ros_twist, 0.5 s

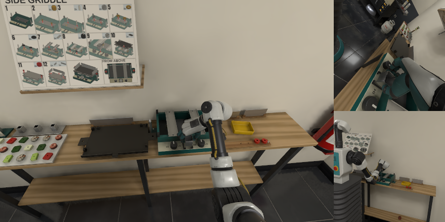R 530 -154 85, 20 0 -98, -1 100 0, 35, tips 16 22 124, 24 72 125, 6 71 125, -10 43 56, -22 42 51. Base. Head -5 40. Camera 84 -10 662, 75 -7 -65, -9 -100 0

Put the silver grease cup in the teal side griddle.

twist: {linear: {x: 0.000, y: 0.002, z: -0.004}, angular: {x: 0.00, y: 0.00, z: 0.00}}
gripper: {position: 0.020}
thumb: {thumb_x: 0.000, thumb_y: 0.000, thumb_z: 0.000}
index: {index_x: 0.000, index_y: 0.000, index_z: 0.000}
middle: {middle_x: 0.000, middle_y: 0.000, middle_z: 0.000}
ring: {ring_x: 0.000, ring_y: 0.000, ring_z: 0.000}
little: {little_x: 0.000, little_y: 0.000, little_z: 0.000}
cmd_vel: {linear: {x: 0.000, y: 0.000}, angular: {z: 0.000}}
head: {pan: 0.00, tilt: 0.00}
